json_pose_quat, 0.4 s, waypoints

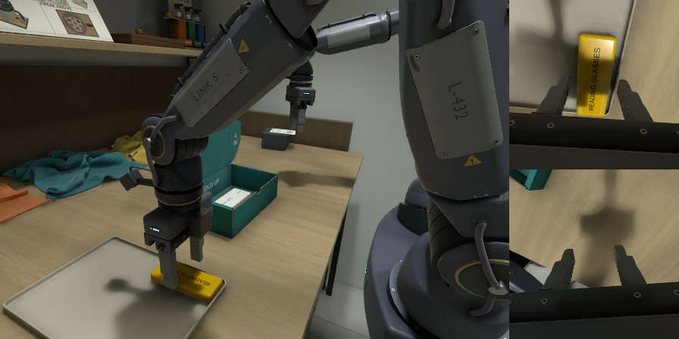R 461 -215 183, 0 0 -100, 66 -76 0, 50. L 444 306 41, 0 0 -100, 11 -99 0, 59. Base. Camera 173 576 363, 44 -82 -36, -87 -49 4
{"right": {"position": [0.461, -0.215, 0.183], "rotation": [0.002, -0.937, -0.350, -0.002], "gripper": 0.050}, "left": {"position": [0.444, 0.306, 0.041], "rotation": [0.001, 0.999, 0.053, 0.002], "gripper": 0.059}, "base": [0.000, 0.000, 0.000]}

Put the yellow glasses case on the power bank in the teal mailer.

{"right": {"position": [0.460, -0.215, 0.183], "gripper": 0.049}, "left": {"position": [0.443, 0.309, 0.026], "rotation": [0.001, 0.999, 0.053, 0.003]}}
